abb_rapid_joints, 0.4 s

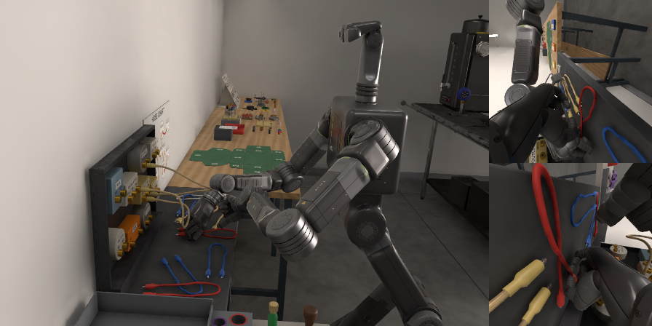R joints 30 15 -41 84 45 -47 -85, 544 -14 827, 73 3 -69, -15 98 -11, 0, tips 17 38 104, 22 55 105, 7 44 71, -10 40 63, -21 39 57. L joints 50 36 -83 113 28 -34 -28, 418 -17 877, 70 -15 -70, 21 98 0, 9, tips 18 -29 106, 18 -64 108, 7 -43 74, -10 -40 66, -22 -39 60. Torso joints 351. Base. Camera 326 1339 1513, 2 -96 -29, -100 -3 4
T_ROB_R: MoveAbsJ [29.7,15.3,-41.0,84.2,44.9,-47.2,-84.6], vmax, fine, tool0;
T_ROB_R: g_MoveTo 0.0;
T_ROB_R: Set_thumb [17.3,38.1,103.8];
T_ROB_R: Set_index [22.0,54.5,105.4];
T_ROB_R: Set_middle [6.6,43.5,71.1];
T_ROB_R: Set_ring [-9.8,40.0,63.0];
T_ROB_R: Set_little [-20.8,39.1,56.6];
T_ROB_L: MoveAbsJ [50.0,36.0,-83.1,112.7,27.7,-34.4,-28.4], vmax, fine, tool0;
T_ROB_L: g_MoveTo 9.3;
T_ROB_L: Set_thumb [17.6,-29.4,106.1];
T_ROB_L: Set_index [17.8,-64.1,107.9];
T_ROB_L: Set_middle [6.5,-43.3,73.8];
T_ROB_L: Set_ring [-9.7,-40.4,66.0];
T_ROB_L: Set_little [-21.6,-39.2,59.9];
Set_torso [351.3];
Set_base [0.0,0.0,0.0];

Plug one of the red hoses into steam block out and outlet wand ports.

T_ROB_R: MoveAbsJ [24.4,17.0,-35.2,95.3,32.8,-52.8,-70.7], vmax, fine, tool0;
T_ROB_R: Set_thumb [18.9,44.0,102.5];
T_ROB_R: Set_index [20.4,49.0,103.6];
T_ROB_R: Set_middle [6.6,43.6,65.9];
T_ROB_R: Set_ring [-9.8,40.0,59.1];
T_ROB_R: Set_little [-20.7,39.7,53.2];
T_ROB_L: g_MoveTo 9.2;
T_ROB_L: Set_thumb [17.7,-29.2,106.1];
T_ROB_L: Set_middle [6.5,-43.3,73.7];
T_ROB_L: Set_ring [-9.7,-40.4,66.1];
T_ROB_L: Set_little [-21.4,-39.2,59.9];
Set_base [0.1,0.0,0.0];
